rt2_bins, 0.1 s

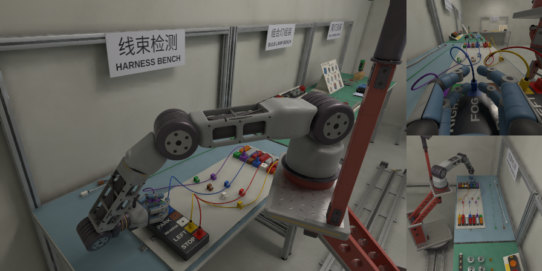R 627 155 893, -36 -92 -16, -93 36 1, 12, tips 19 -15 147, 18 13 147, -18 14 147, -18 -14 147. Base. Camera 236 792 1527, 32 -84 -44, -93 -38 3

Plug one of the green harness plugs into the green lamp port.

0 129 125 141 145 122 119 220 128 128 128 128 128 128 128 127 128 128 128 128 128 128 128
